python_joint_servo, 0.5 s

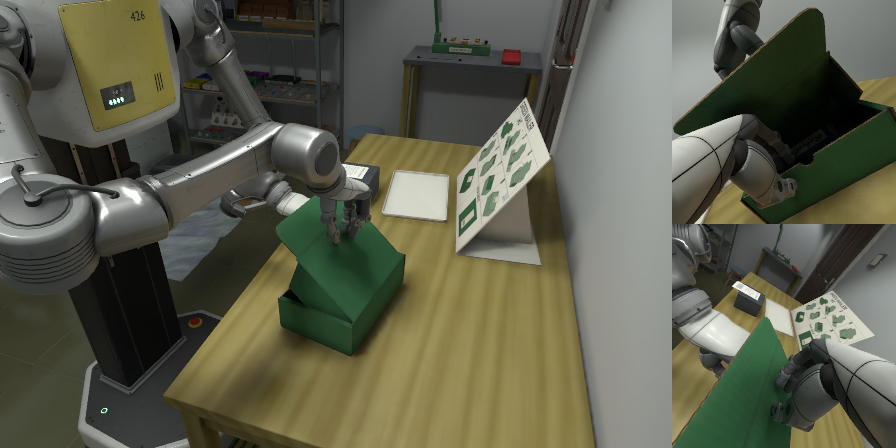R joints 59 40 -66 111 69 -55 1, 575 12 931, 0 0 -100, 21 98 0, 22, tips 15 32 134, 26 70 136, 7 69 135, -11 44 71. L joints 15 23 -64 114 -34 -80 74, 515 53 833, 38 1 -92, -92 -1 -38, 20, tips 15 -31 134, 26 -67 136, 7 -68 135, -11 -45 65. Torso joints 767. Base. Camera 875 -633 1403, -37 76 -54, 90 44 0
right.servo_j([1.033, 0.696, -1.152, 1.941, 1.198, -0.963, 0.026])
right.gripper.move(0.022)
right.move_thumb(0.015, 0.032, 0.134)
right.move_index(0.026, 0.070, 0.136)
right.move_middle(0.007, 0.069, 0.135)
right.move_ring(-0.011, 0.044, 0.071)
left.servo_j([0.263, 0.407, -1.116, 1.992, -0.586, -1.390, 1.291])
left.gripper.move(0.020)
left.move_thumb(0.015, -0.031, 0.134)
left.move_index(0.026, -0.067, 0.136)
left.move_middle(0.007, -0.068, 0.135)
left.move_ring(-0.011, -0.045, 0.065)
torso.move(0.767)
base.move(0.000, 0.000, 0.000)

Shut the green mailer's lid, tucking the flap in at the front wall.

right.servo_j([0.987, 0.692, -1.175, 1.968, 1.132, -0.949, 0.052])
right.move_index(0.025, 0.069, 0.135)
right.move_middle(0.007, 0.070, 0.135)
left.servo_j([0.192, 0.446, -1.208, 1.761, -1.235, -1.234, 1.722])
left.gripper.move(0.019)
left.move_thumb(0.015, -0.032, 0.135)
left.move_index(0.026, -0.068, 0.136)
left.move_ring(-0.011, -0.043, 0.071)
